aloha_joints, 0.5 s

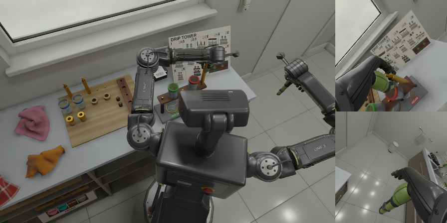R joints 112 61 -96 106 -113 104 -88, 489 -373 1134, -1 1 -100, 58 -82 -1, 96, tips 15 -12 123, 21 106 124, 4 106 125, -13 107 122, -28 104 102. L joints 105 15 -95 87 67 -94 96, 557 37 1101, 1 1 -100, -91 -42 -1, 14, tips 15 -29 125, 24 -58 125, 6 -57 126, -10 -43 56, -22 -42 51. Torso joints 456. Base. Camera -262 68 1941, 51 10 -85, 23 -97 3
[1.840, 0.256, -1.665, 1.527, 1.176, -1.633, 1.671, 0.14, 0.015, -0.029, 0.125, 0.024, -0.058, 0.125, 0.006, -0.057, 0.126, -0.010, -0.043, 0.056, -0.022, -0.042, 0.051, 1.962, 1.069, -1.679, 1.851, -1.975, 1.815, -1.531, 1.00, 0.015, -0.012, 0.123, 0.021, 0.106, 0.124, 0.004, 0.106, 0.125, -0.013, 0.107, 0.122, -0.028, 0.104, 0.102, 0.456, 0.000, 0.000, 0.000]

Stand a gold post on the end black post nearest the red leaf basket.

[1.839, 0.263, -1.665, 1.535, 1.176, -1.634, 1.671, 0.00, 0.016, -0.046, 0.120, 0.022, -0.049, 0.122, 0.006, -0.048, 0.122, -0.010, -0.043, 0.055, -0.021, -0.041, 0.051, 1.962, 1.068, -1.679, 1.851, -1.975, 1.816, -1.531, 1.00, 0.015, -0.012, 0.123, 0.021, 0.106, 0.124, 0.004, 0.106, 0.125, -0.013, 0.107, 0.122, -0.028, 0.104, 0.102, 0.456, 0.000, 0.000, 0.000]
